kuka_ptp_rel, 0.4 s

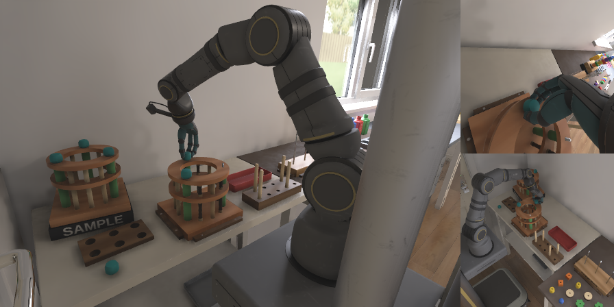R joints -17 24 -7 92 -25 60 86, 523 36 172, -10 19 -98, 44 -87 -21, 22, tips 13 21 104, 20 56 105, 5 56 105. Torso joints 537. Base. Camera -122 392 442, 73 -60 -34, -62 -78 3

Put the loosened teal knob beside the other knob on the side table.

PTP_REL {A1 18.91, A2 -4.33, A3 14.12, A4 6.27, A5 16.57, A6 -17.05, A7 -64.34}
GRIP(7.5)
